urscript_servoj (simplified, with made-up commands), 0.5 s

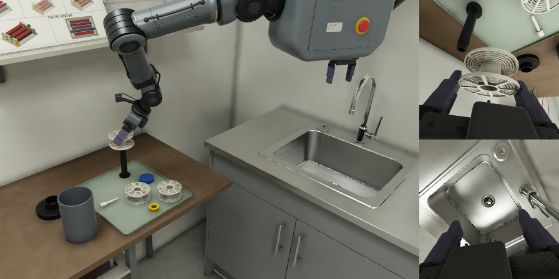R joints -45 120 9 129 -46 -6 141, 314 -379 371, 0 0 -100, 0 -100 0, 94. L joints 20 78 -66 102 -34 -53 -21, 340 568 230, 25 52 -82, -90 44 0, 89. Torso joints 762. Base. Camera -923 738 888, 81 -34 -47, -37 -93 4
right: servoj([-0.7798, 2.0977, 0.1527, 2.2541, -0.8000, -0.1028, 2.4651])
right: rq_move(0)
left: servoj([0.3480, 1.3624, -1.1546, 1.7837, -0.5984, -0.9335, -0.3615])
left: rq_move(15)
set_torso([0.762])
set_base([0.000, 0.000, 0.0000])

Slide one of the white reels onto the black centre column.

right: servoj([-0.7813, 2.0989, 0.1544, 2.2539, -0.7994, -0.1024, 2.4663])
left: servoj([0.4624, 1.2357, -1.2285, 1.5996, -0.4611, -0.8509, -0.6573])
left: rq_move(32)
